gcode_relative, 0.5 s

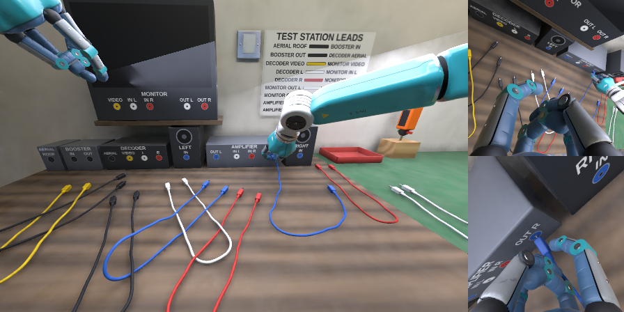R 670 -136 869, 65 2 -76, -76 -3 -65, 0, tips 0 16 98, 15 0 123, 0 -16 74, -16 0 123. L 473 245 1098, 62 -22 -75, 70 -26 66, 0, tips 0 -16 97, 15 0 123, 0 16 74, -15 0 123. Base. Head 0 20. Camera 170 0 1059, 94 0 -35, 0 -100 0

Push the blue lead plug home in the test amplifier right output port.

T1 G91 G1 X-9.9 Y-0.8 Z-3.4 A0.0 B0.6 C1.1 S0.0
